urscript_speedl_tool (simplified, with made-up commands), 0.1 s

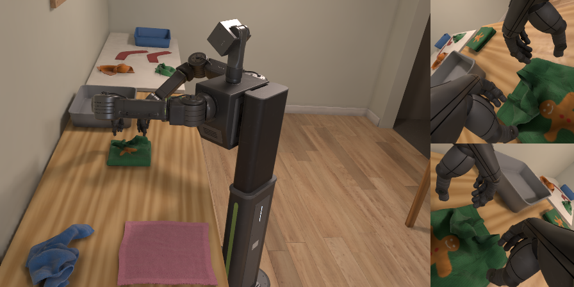R -263 864 1739, 0 100 -7, -48 6 87, 39, tips 12 14 104, 18 65 105, 3 65 105, -11 66 102, -23 67 92. L -376 864 1723, 1 100 -7, -24 -7 -97, 40, tips 12 -13 104, 18 -66 105, 4 -66 105, -11 -66 102, -23 -68 92. Base. Camera 964, 4 46 89, 100 -10 0

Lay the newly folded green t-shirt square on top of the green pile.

right: speedl(in_tool([0.025, -0.067, -0.038, -0.31, -0.15, 0.05]), a=5)
right: rq_move(112)
right: set_thumb([0.000, -0.013, 0.000])
right: set_index([0.000, 0.014, 0.000])
right: set_middle([0.000, 0.000, 0.000])
right: set_ring([0.000, 0.000, 0.000])
right: set_little([0.000, 0.014, 0.000])
left: speedl(in_tool([0.032, 0.058, -0.041, 0.34, -0.12, -0.14]), a=5)
left: rq_move(108)
left: set_thumb([0.005, 0.013, 0.000])
left: set_index([0.000, 0.000, 0.000])
left: set_middle([0.000, 0.000, 0.000])
left: set_ring([0.000, 0.000, 0.000])
left: set_little([0.000, 0.000, 0.000])
set_base([0.000, 0.000, 0.00])
